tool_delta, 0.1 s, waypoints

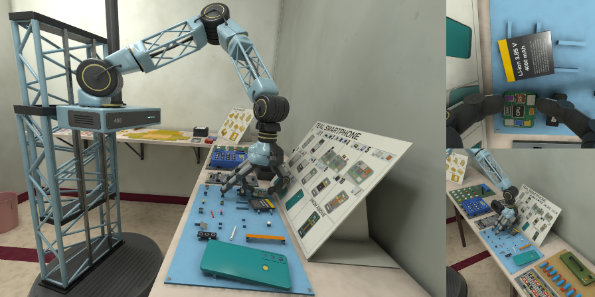R 145 292 647, -1 100 0, -100 -1 3, 42, tips 0 -34 158, 30 125 157, 0 31 160, -30 124 157. Camera 314, 1 22 97, 100 -6 0

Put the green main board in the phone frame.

R500499511500500500499t500500500i500500500m500500500r500500500
